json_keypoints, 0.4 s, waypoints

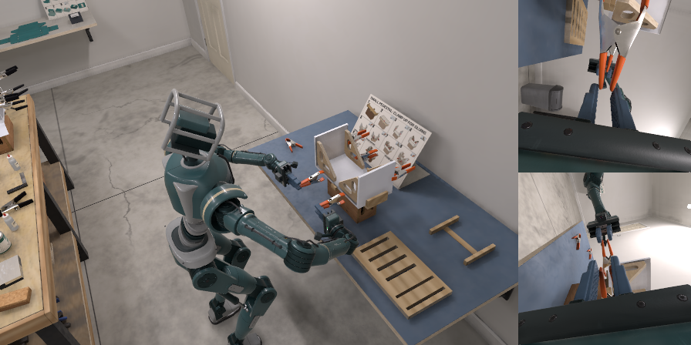R 411 -249 950, 5 100 0, -3 0 100, 20. L 421 -78 949, 8 -100 -1, -4 -1 100, 20. Base. Camera -217 -1216 2163, 29 70 -65, 88 -47 -12
{"right": {"points": [404.6, -369.3, 949.8, 411.7, -249.5, 929.9, 410.5, -249.4, 969.5]}, "left": {"points": [411.6, 41.3, 949.6, 420.7, -78.5, 968.4, 422.2, -78.0, 928.8]}, "base": [0.0, 0.0, 0.000]}

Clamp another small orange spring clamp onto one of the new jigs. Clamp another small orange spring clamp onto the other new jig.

{"right": {"points": [432.9, -362.9, 949.9, 431.0, -242.9, 934.8, 430.1, -243.0, 965.5]}, "left": {"points": [431.9, 39.9, 950.5, 440.8, -79.9, 964.1, 442.1, -79.4, 933.7]}, "base": [0.2, 0.2, 0.000]}
